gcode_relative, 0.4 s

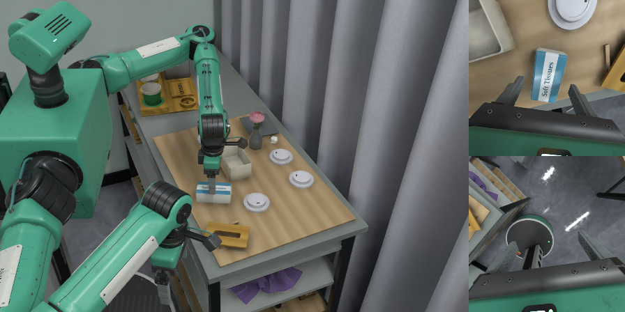R 356 -374 259, -1 0 -100, -23 -97 0, 110. L 439 121 79, 0 0 -100, -11 -99 0, 82. Base. Camera 450 -997 1080, 4 78 -63, 100 -4 1

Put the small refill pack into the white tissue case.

T2 G91 G1 X0.1 Y0.1 Z-23.3
